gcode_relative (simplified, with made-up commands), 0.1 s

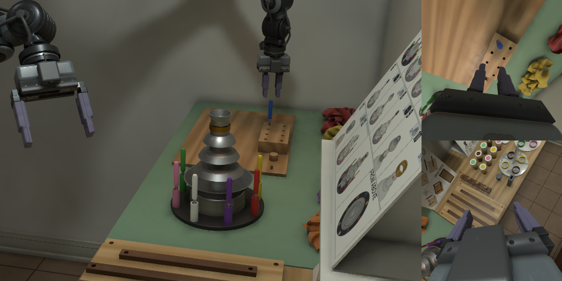R 370 -335 1197, 56 -32 -77, -50 -87 0, 94. L 343 585 1017, 0 -1 -100, 81 59 0, 29. Camera 1033 -952 1561, -47 79 -39, 86 52 2

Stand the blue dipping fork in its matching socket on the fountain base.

T2 G91 G1 X-4.9 Y11.0 Z0.5
